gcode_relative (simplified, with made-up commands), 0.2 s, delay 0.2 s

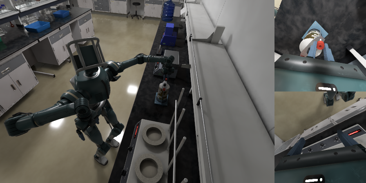R 274 -314 343, 0 0 -100, 0 100 0, 110. L 465 505 233, 0 0 -100, 70 72 0, 24. Base. Camera 690 -592 1070, -31 66 -69, 89 46 4

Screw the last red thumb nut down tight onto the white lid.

T2 G91 G1 X0.2 Y0.0 Z-6.3 A0.0 B0.0 C0.0 S0.4
